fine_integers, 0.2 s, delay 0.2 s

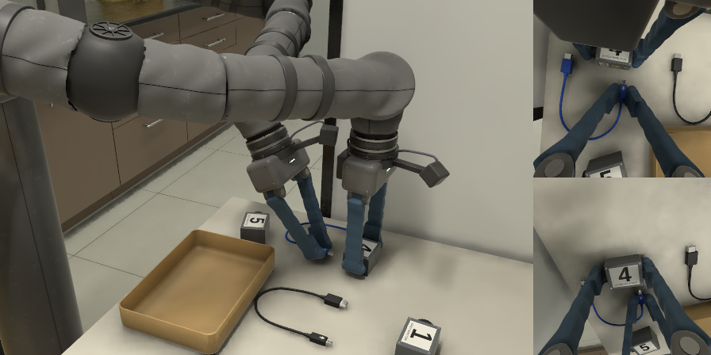R 606 114 23, 0 0 -100, -10 -99 0, 59. L 539 98 20, 48 -5 -88, -11 -99 0, 9. Camera 755 -544 476, -38 81 -45, 91 42 -1
60630,11409,2349,-31360,1593,1,5851,53897,9757,1980,30138,-1615,7736,876

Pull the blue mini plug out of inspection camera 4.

58893,10615,2812,-31302,-2591,-36,4870,49089,10040,6417,30166,-1364,7789,32
